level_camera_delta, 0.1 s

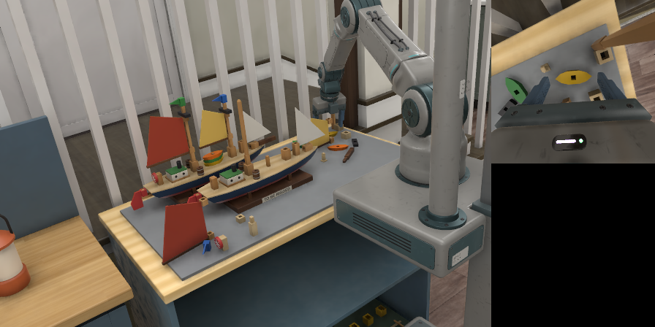R 225 652 1648, -6 98 19, 96 0 27, 87. Base. Camera 703, -6 42 91, 99 13 0

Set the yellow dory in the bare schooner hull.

R500504500500500500500 B500500500
